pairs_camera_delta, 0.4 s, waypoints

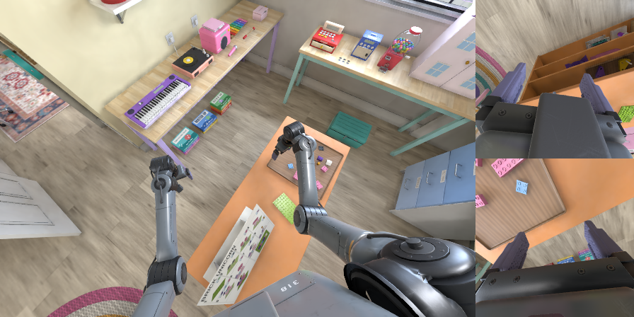R 238 -33 867, 0 40 92, -81 54 -24, 94. L -286 110 796, 0 40 91, 92 -36 16, 94. Base. Camera 1772, 0 -40 -92

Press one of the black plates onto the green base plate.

R: position x=+114 y=+86 z=+25 rotation rx=-0.4 ry=-6.0 rz=-14.2 | L: position x=+0 y=+0 z=+0 | base forward=+0 left=+0 turn_left=+0.0
